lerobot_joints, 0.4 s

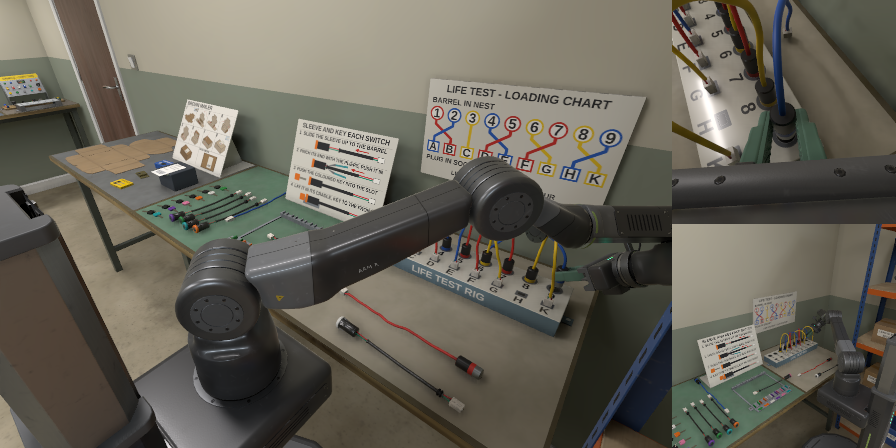R joints 43 80 15 48 102 -107, 659 -392 95, 29 72 -63, 93 -38 0, 22. Torso joints 466. Base. Camera -144 -414 605, 65 56 -51, 65 -76 -2
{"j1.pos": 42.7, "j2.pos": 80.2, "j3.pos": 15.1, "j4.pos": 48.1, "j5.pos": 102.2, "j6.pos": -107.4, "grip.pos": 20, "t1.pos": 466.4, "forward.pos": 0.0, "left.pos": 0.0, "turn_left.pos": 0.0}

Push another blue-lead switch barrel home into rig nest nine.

{"j1.pos": 42.5, "j2.pos": 80.4, "j3.pos": 15.9, "j4.pos": 47.3, "j5.pos": 101.1, "j6.pos": -108.2, "grip.pos": 0, "t1.pos": 466.5, "forward.pos": 0.0, "left.pos": 0.0, "turn_left.pos": 0.0}
